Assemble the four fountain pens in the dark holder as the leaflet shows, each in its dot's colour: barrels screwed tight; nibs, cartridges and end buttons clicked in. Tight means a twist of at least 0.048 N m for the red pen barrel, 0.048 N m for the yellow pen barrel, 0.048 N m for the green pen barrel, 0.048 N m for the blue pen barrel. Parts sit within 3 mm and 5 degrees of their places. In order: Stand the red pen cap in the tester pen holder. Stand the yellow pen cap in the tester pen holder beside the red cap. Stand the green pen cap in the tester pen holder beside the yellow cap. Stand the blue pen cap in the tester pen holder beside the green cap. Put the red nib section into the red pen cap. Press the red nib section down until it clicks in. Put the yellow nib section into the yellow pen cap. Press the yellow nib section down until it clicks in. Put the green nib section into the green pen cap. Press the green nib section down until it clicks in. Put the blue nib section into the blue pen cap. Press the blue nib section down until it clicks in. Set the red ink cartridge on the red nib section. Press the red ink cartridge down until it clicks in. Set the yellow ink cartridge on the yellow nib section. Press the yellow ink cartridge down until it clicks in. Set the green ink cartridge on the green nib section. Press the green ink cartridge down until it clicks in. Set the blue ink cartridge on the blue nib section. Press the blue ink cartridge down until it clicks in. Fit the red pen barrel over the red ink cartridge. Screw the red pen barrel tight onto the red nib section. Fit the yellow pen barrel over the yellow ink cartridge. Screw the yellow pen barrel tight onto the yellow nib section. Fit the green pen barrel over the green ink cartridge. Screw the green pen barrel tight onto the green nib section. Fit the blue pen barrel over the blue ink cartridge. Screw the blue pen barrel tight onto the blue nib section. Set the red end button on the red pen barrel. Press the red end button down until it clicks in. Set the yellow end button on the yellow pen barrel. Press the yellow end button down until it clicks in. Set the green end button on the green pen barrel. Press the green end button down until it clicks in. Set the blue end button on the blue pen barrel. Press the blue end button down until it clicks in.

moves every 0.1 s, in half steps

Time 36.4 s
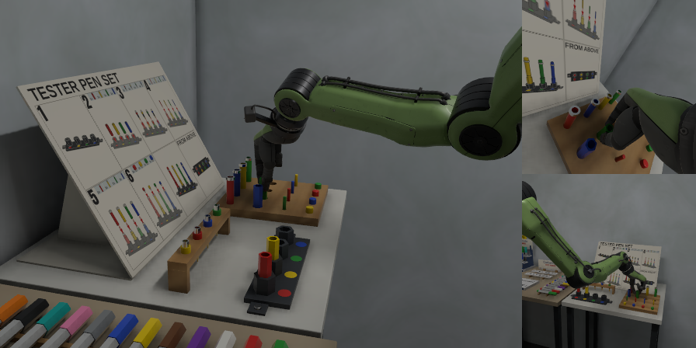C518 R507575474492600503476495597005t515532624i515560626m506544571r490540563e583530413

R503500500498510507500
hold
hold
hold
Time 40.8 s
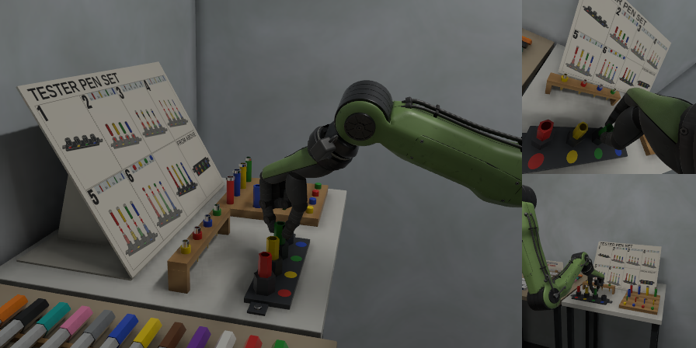C518 R513574417495600500425496566004t515533624i516559626m507544563r490542556e605544386

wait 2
Rt501507498i501494498m500501499r500501500
R500498500t500502499i500498499m500501500r500501500
R500496500t500499500i500501500m500499500r500499500
R500492500t500498500i500502500m500499501r500499500
R499478499501498499500t500497500i500503500
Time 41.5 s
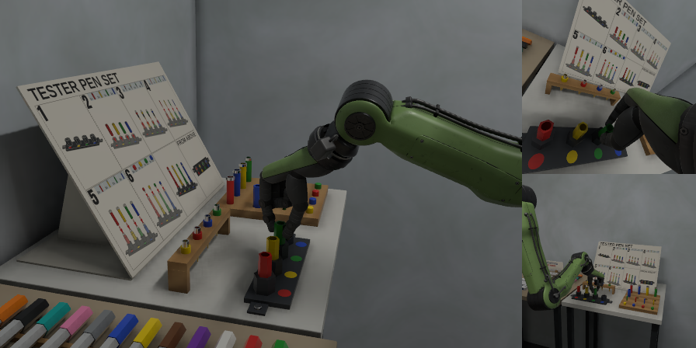C518 R513574417495600500425496567006t515531624i516561626m507544563r490542556e605544386

R499462501504498496500t500496500i499504500
R497460511504500496500t500495500i499506500m500499503r500499504
R493468525504504496500m500499507r500498506
R488480549506508495500i500503500m500501505r500499507
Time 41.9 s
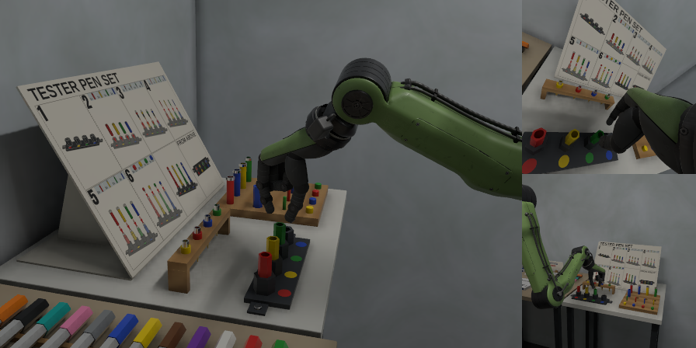C518 R513567419497600503426496567014t515526624i515567626m507543567r490541560e602543389

R483488573509510492500m500500503r500499506
R480494593510512490500m499500502r500500504
R478496603510512490500m499500502
R478498605510510490500m500500502
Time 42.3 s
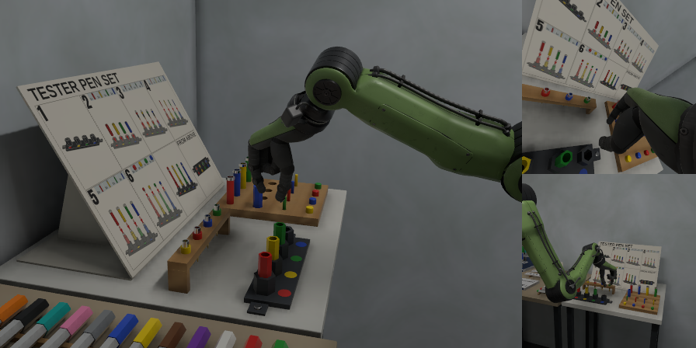C518 R509565436504599509431496572015t515526624i515568626m506543571r490540566e594539399

R478500605512508489500m500500502
R481504600510504490500m500500502
R484508589509500492500m500500502
R489516565507496493500
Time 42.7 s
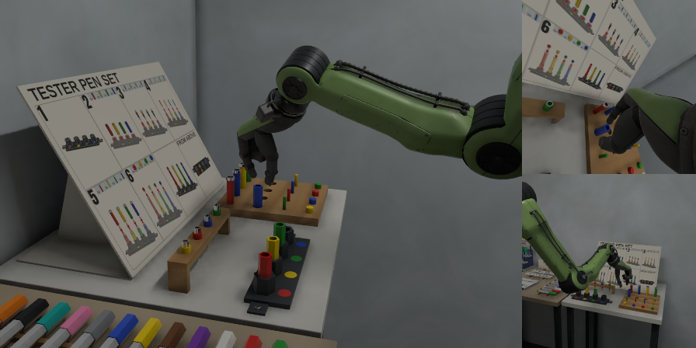C518 R505566457512598516433496574015t515526624i515568626m506543573r490540566e585534408

R493522539506494495500m500501502
R498530518504490496500m500501501
R501536504506488497500
R501534499503490497500
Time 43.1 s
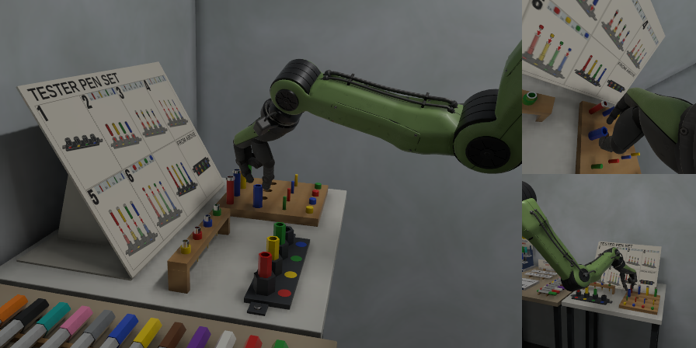C518 R504572462514597520428496570015t515526624i515568626m506544574r490540566e583533408

R501526499501494499500
hold
R501506499
hold
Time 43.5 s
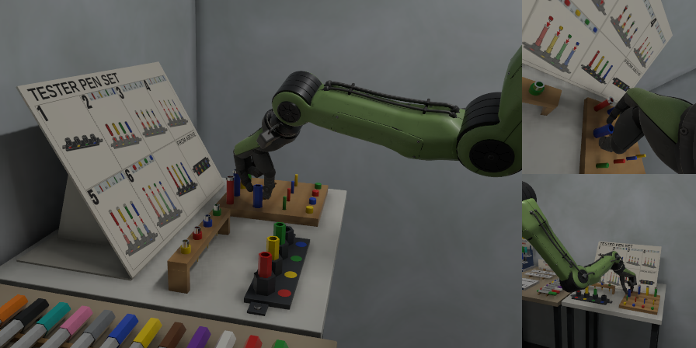C518 R504575462514597521426496568015t515526624i515568626m506544574r490540566e584534407

hold
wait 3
R499498499t500505500i500494500
hold
R497498500t500505500i501494500
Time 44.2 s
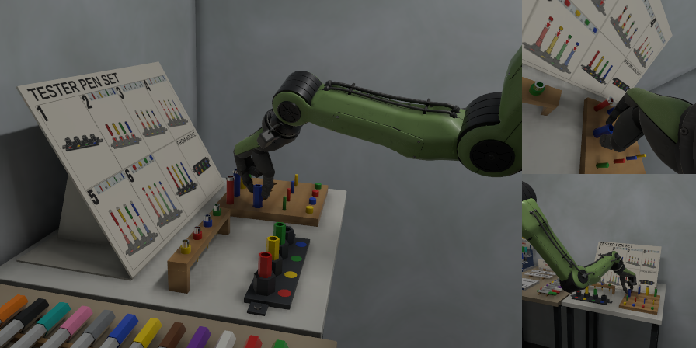C518 R504575462514597521426496568009t515530624i515563626m506544574r490540566e584534407

R497498500t500504500i501493500
Rt500504500i501494500
Rt500504500i501493500
Rt500503499i500496498m500500499
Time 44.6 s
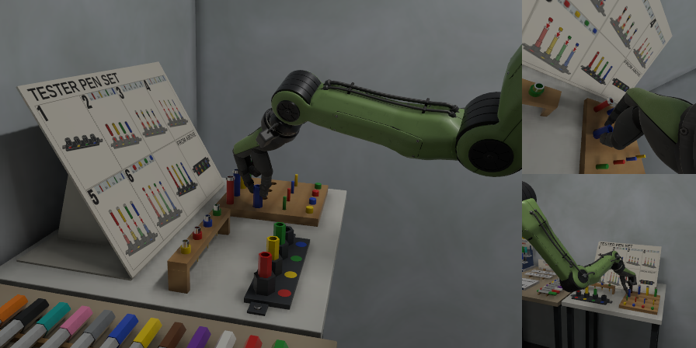C518 R504575462514597521426496568005t515532625i516559627m506544574r490540566e584534408

Rm500500498r500500498
R501500501497510506500m500500497
R501500501493520510500t500503499i500498499r500500498
R501500501490524512500
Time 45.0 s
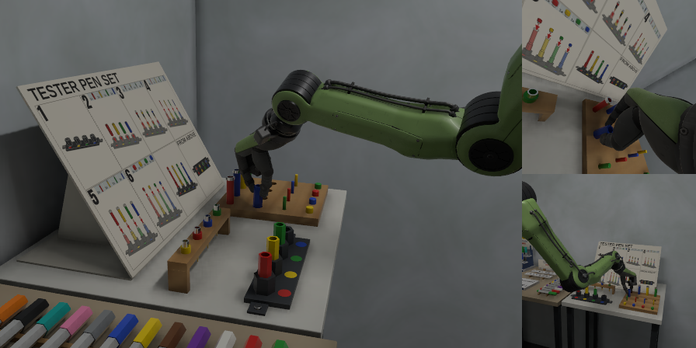C518 R504575462511598516433496574005t515531624i516559625m506544571r490540564e584534408

R501500501490526512500
R503498503490524512500
R503498503490524512500
R501500501491524514500
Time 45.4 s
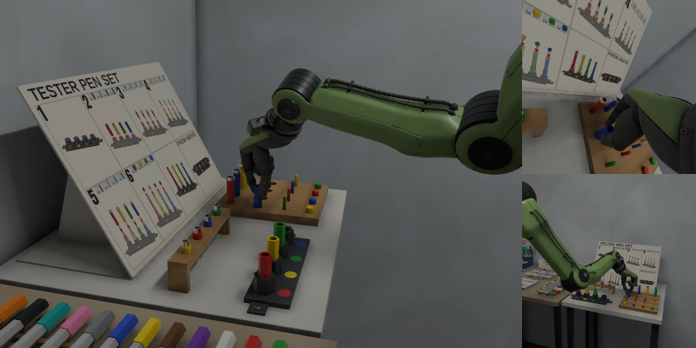C518 R504575462504600508447496585005t515531624i516559625m507544571r490540563e584533408

R501500501492522512500
R503500500496514507500
hold
hold
hold
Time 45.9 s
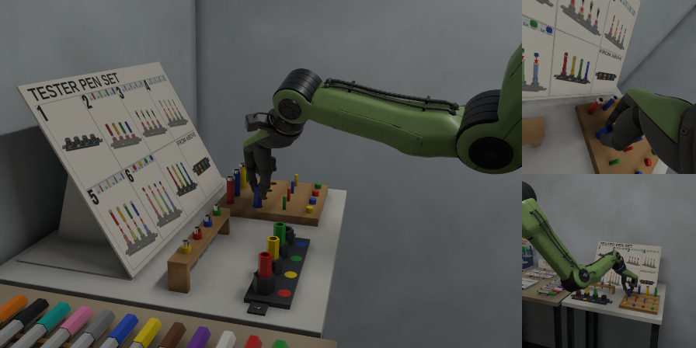C518 R505575462500600504455496589005t515531624i516559625m507544571r490540563e584533409

R500488500500502500500t501507498i501494498m500500498r500501498
R499478499t501509498i501492498m500500497r500500497
R500466497500504500500m500500497r500500497
R502462490501502499500m500500497r500500497
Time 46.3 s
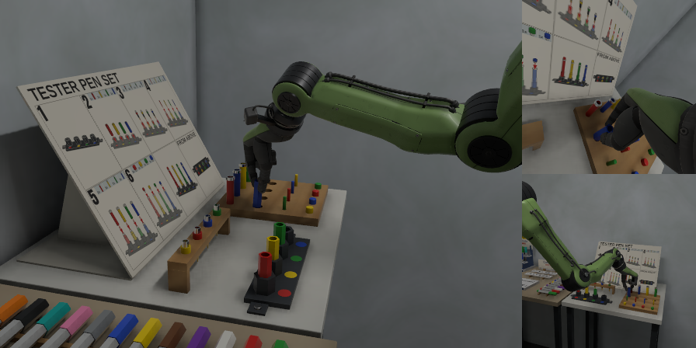C518 R505571462500600505456496590004t515532624i516559626m507544569r490541561e584533409

R509460472501498499500m500500497r500501497
R517462448502492496500i501492497m500500497
R527468423502484496500
R531476408502478496500m500500497r500501498
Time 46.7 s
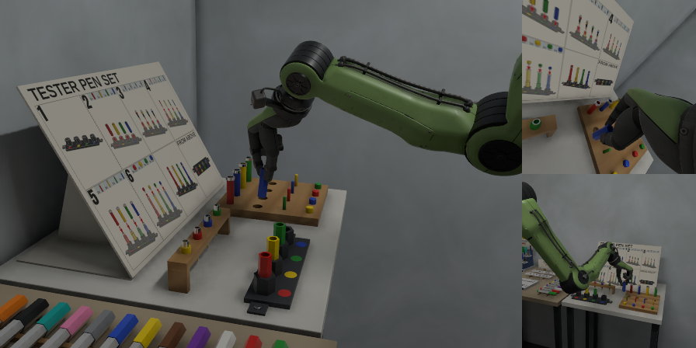C518 R508563453502600506451496587004t515532624i516559625m507544565r490542558e588534408

R533486403502474496500
R530492406502472496500
R527500417502472496500
R521506431502474496500
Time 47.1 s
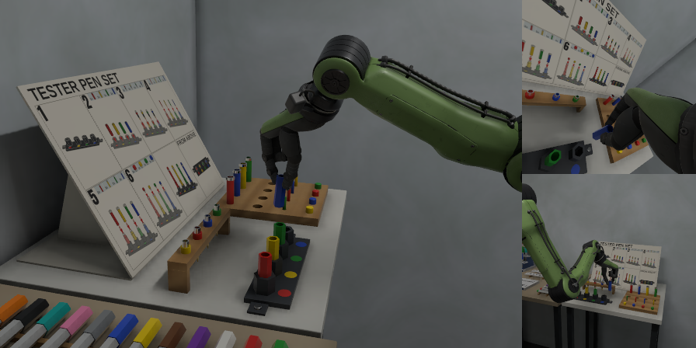C518 R515561435503600509436495577004t515532624i516559625m507544563r490542556e598539401

R511516457500482497500
R504524477500488500500
R500520492500494500500
hold
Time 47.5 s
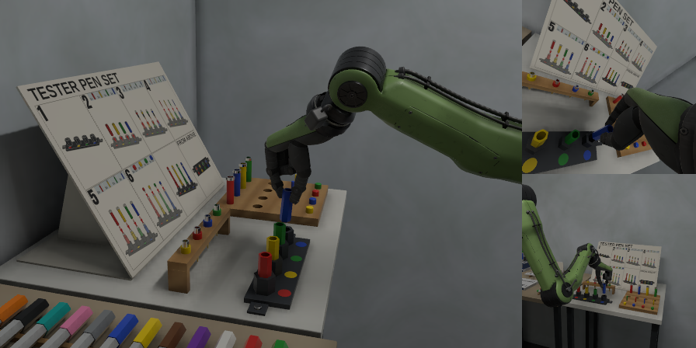C518 R516565429503600509428496570004t515532624i516559625m507544563r490542556e602540397

hold
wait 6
R500502500
R500504500500498500500
R501510499
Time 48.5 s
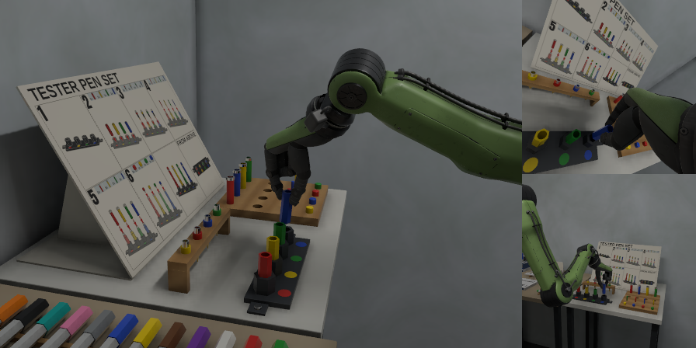C518 R516565429503600509428496569004t515532624i516559625m507544563r490542556e602540397

R501514499500498500500
R500516500500498500500
R500516500500498500500
R497518500500496500500
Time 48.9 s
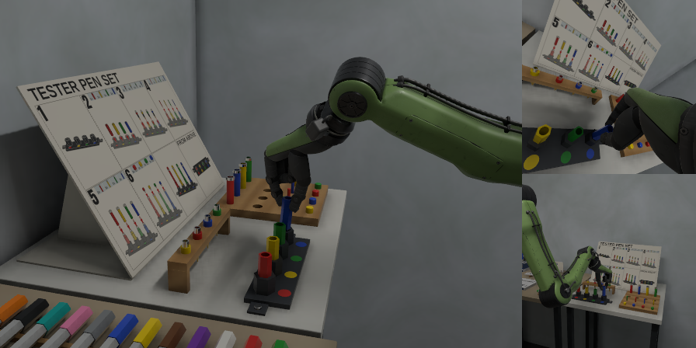C518 R516568429503600509427496568004t515532624i516559625m507544563r490542556e603541396

R497520500
R497520500500496500500
R499520501
R500518500500498500500
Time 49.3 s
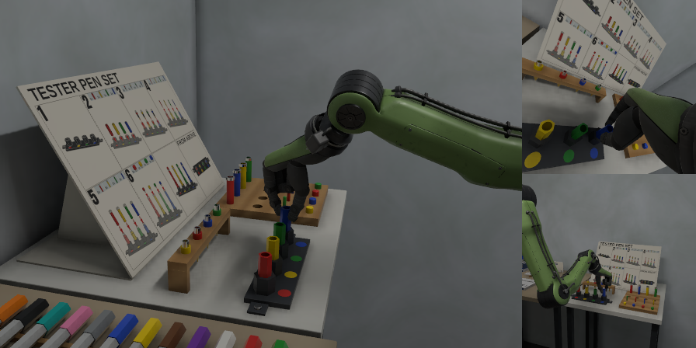C518 R516573429503600509425496566004t515532624i516559625m507544563r490542556e604541394

R500512500500498500500t501509497i501493498m500501499r500501500
R500506500
hold
hold
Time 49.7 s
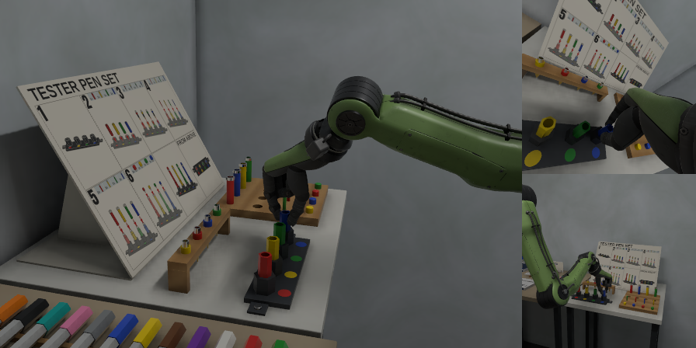C518 R516574429503600509425496566004t515533624i516560625m507545562r490543556e604541394

hold
Rt501504499i501496499
R500498500t500500501i500499500
R500496500t500498500i500501500
R500492500t500498500i500503500
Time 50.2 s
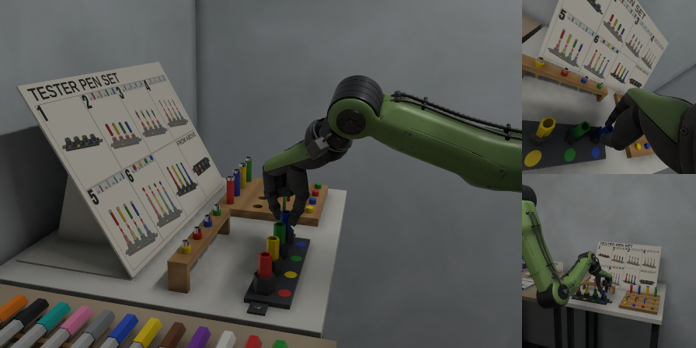C518 R516574429503599510425496566007t515531624i516561626m507545562r490543556e604541394

R500478500499504501500t500497499i499504499
R497462500499508501500i499503500
R489458494499506501500i499503500m500500502r500498504
R474464486499500501500t500499500i500502500m500499507r500497506
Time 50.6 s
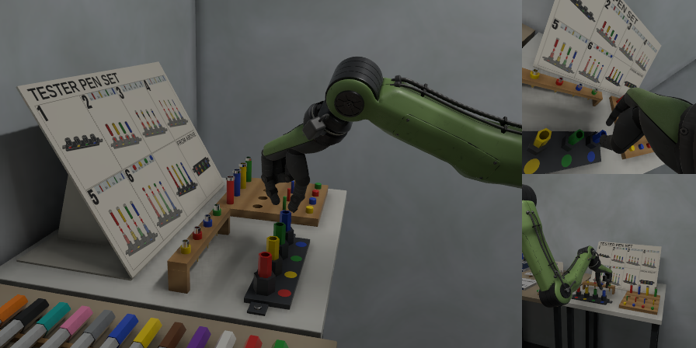C518 R515567428502600508427496569011t515529624i515565626m507545563r490542558e602541395

R450476473497490503500t500499501m500499505r500497507
R429484462497480503500m499499507r500499505
R415492453497476503500m499501504r500500504
R408496452496474504500m500501504
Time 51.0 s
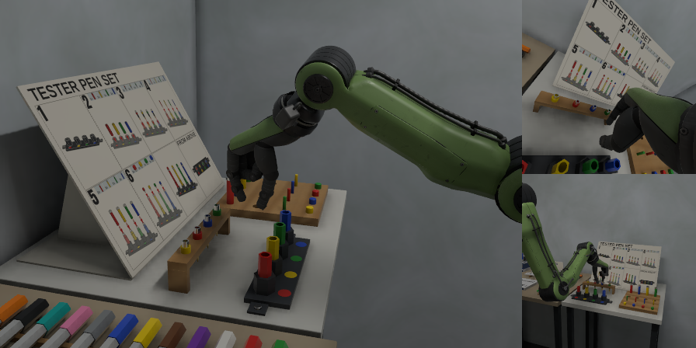C518 R500564421499600506419496558012t515528625i515566625m506544571r490540565e589543389

R410502450496476504500m500500502
R417506455497478503500m500500502
R436512464497484503500
R457518474497490503500m500500502
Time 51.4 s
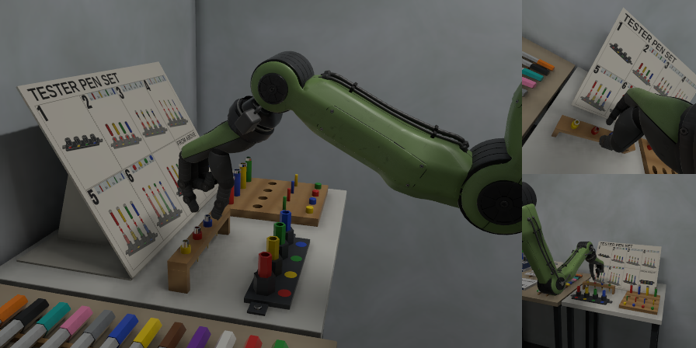C518 R484566412497600503412496546013t515528625i515566625m506544573r490540566e575543381

R479530487
R493534496
R500534500
R501526499500500500500
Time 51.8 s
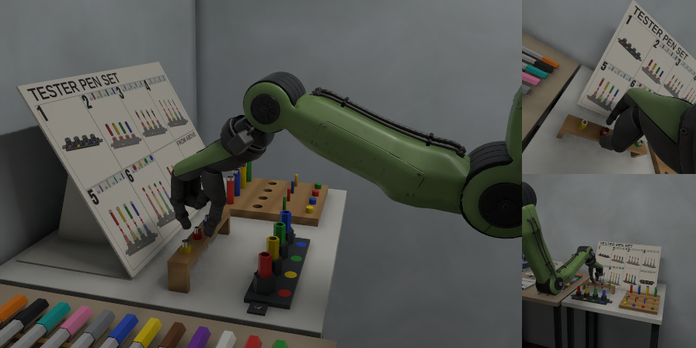C518 R483572412496600502411496545012t515528625i515566625m506544574r490540566e574543379

hold
hold
R500500500
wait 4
Rt500506500i500495500
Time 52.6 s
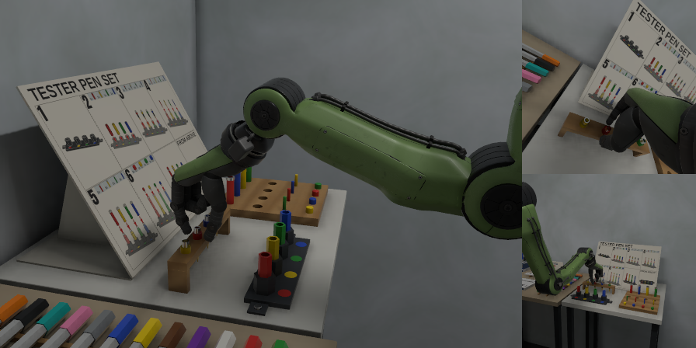C518 R483573411497600502411496545012t515528625i515566625m506544574r490540566e575543379

R500498500
Rt500506500i500495500
Rt500505500i500495500
Rt500505500i501495500
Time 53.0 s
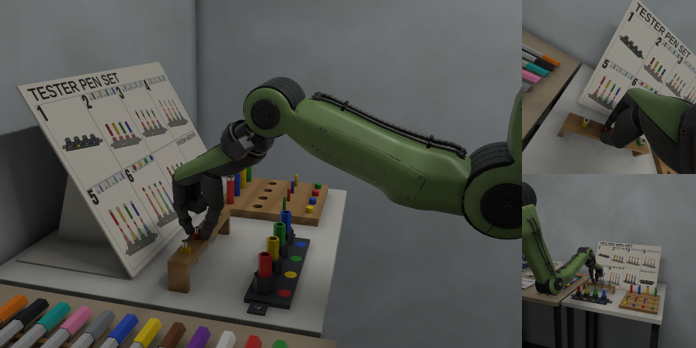C518 R483573411497600502411496545003t515534625i515561626m506544574r490540566e575543379

Rt500503499i500497499
Rt501507497i501493497m500500498r500500498
Rt501509497i501491497m500500497r500500497
Rt501509497i501492497m500500497
Rt501509497m500500497r500500497
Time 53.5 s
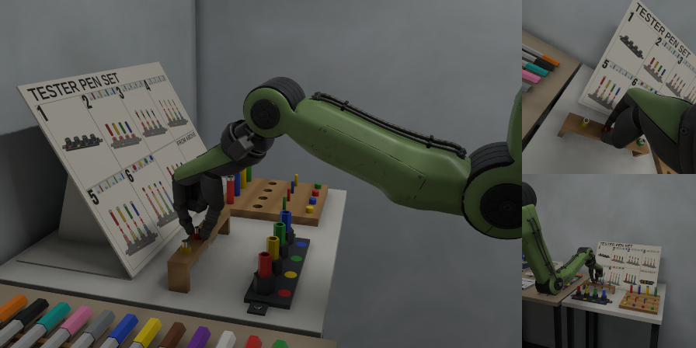C518 R483573411497600502411496545002t515535624i516560625m506544572r490540563e575543379

Rm500500497r500500497
Rm500500497
R500498500i502491498m500500497r500500497
R500488500
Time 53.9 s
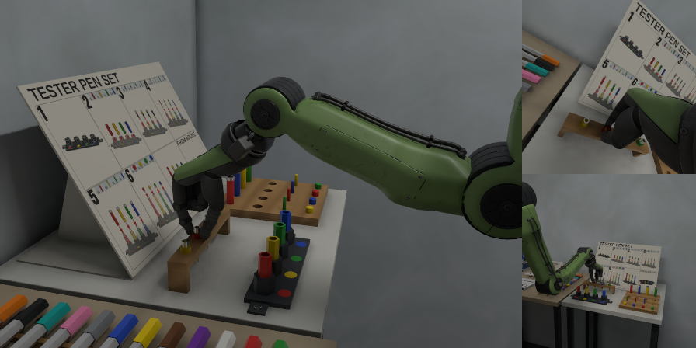C518 R483573411497600502411496545002t515535624i516560625m507544568r490540560e575543379

R500476500m500500497r500501497
R499462499
R500450497500502500500m500500497
R504440496m500500497r500501499
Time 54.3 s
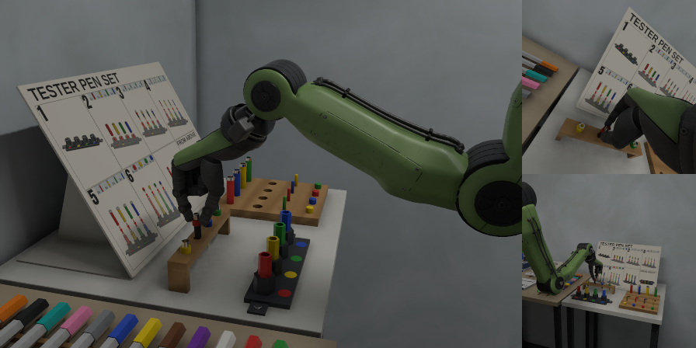C518 R483566411496600502411496546002t515535624i517560626m507545565r490541557e573542380

R513440491
R536450472500498500500
R560462455500494500500
R578476440499490499500
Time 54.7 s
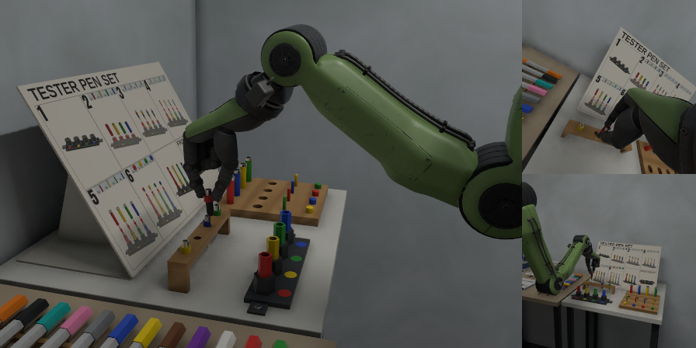C518 R489556406496600502411495544002t515535624i517560626m507545563r490542556e576544378

R584484435500488497500
R578494440499488499500
R565504450500490500500
R542516466500492500500
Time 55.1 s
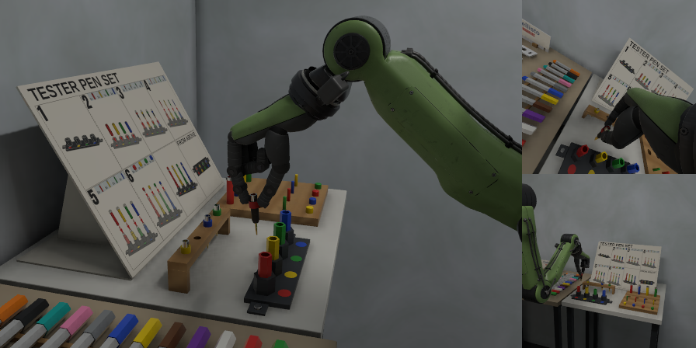C518 R505554395496600502407495538002t515535624i517560626m507545563r490542556e589547369

R522524482
R506518492
R500510497499500499500
hold
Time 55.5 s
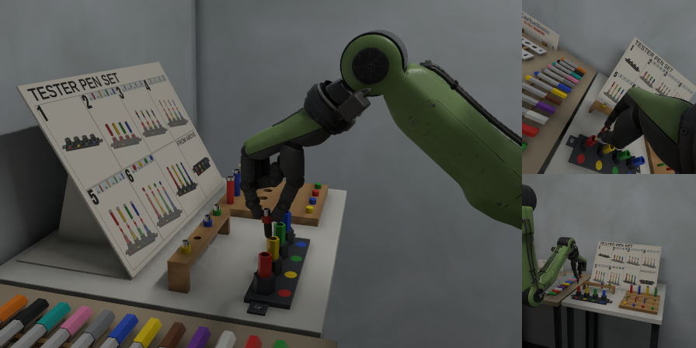C518 R508557392496600502407496536002t515535624i517560626m507545563r490542556e593547366

hold
hold
Rt502508498r500501499
hold
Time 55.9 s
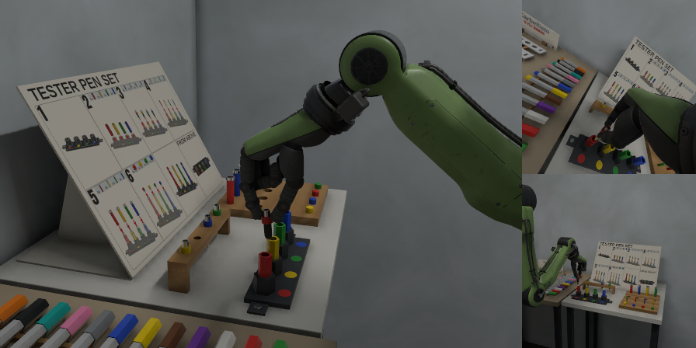C518 R508557392496600502407496536002t516535624i517560626m507545563r490543556e593547366

hold
hold
R497500500
R494502503
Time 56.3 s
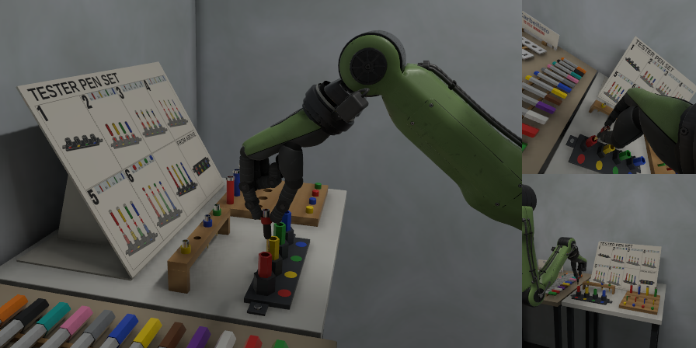C518 R508557392496600502407496536002t516535624i517560626m507545563r490543555e593547367

R496510501
R497518500
R501524499
R504524499
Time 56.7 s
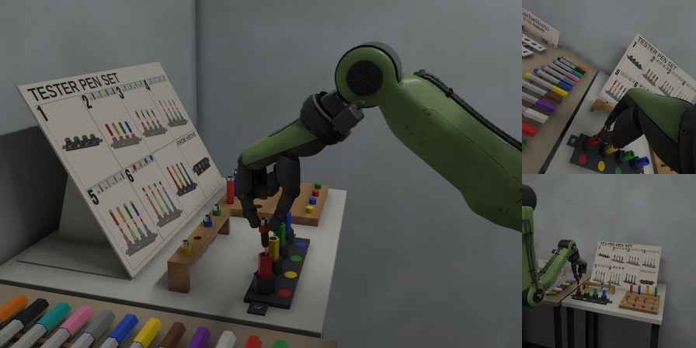C518 R507561392496600502407496536002t516535624i517560626m507545563r490543555e594547366

R506526500
R503528500
R501528501
R500526500
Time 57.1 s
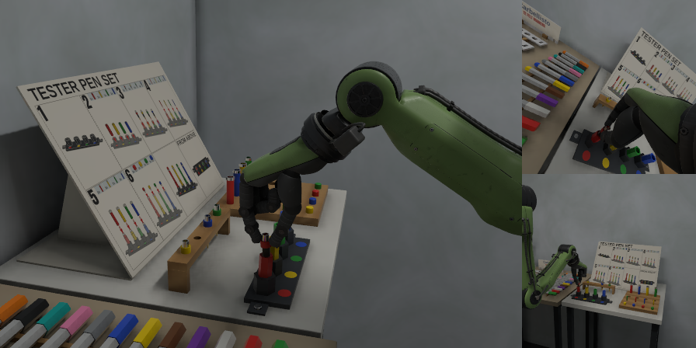C518 R508566393497600502407496536002t516535624i517560626m507545563r490543555e597548365

R500520500
R500512500
R500506500
hold
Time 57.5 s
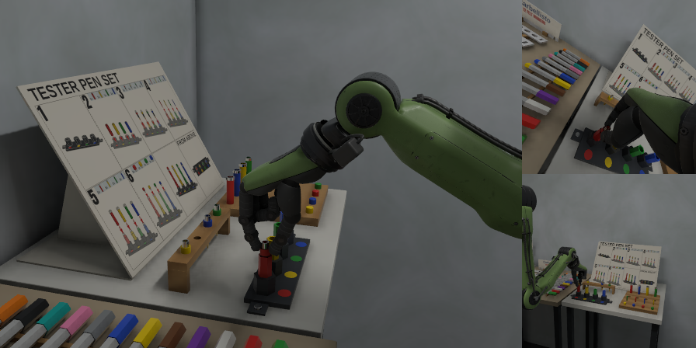C518 R508569393496600502407496536002t516535624i517560626m507545563r490543555e598548365

hold
Rt500506499i500493498
R500498500t500502499i500498499
Rt500499500i500501500
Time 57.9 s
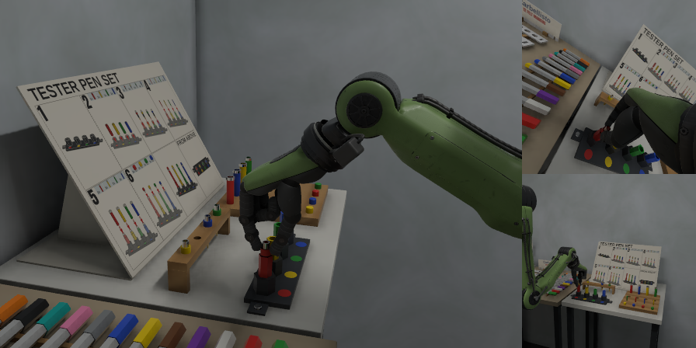C518 R508569393496600502407496536003t516534625i516560626m507545563r490543555e598548365

R500496500501500501500t500498500i500502500
R501484499504498510500t500497500i500503500
R504474496508498517500t500496500i500504500
R513476493506498521500i500503500m500500502r500499502
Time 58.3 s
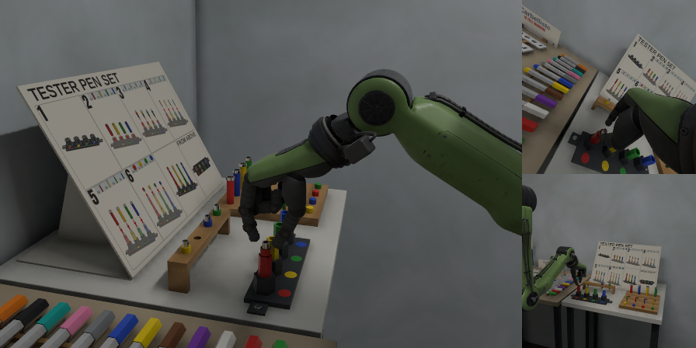C518 R508565392489599505407488534009t516530625i516564626m507545563r490543555e601547364

R522488491506500521500m500499506r500499505
R522500491506500519500i499500500r500499506
R516508493507498516500t499500500m500500505r500499505
R509512497m500501504r500499505
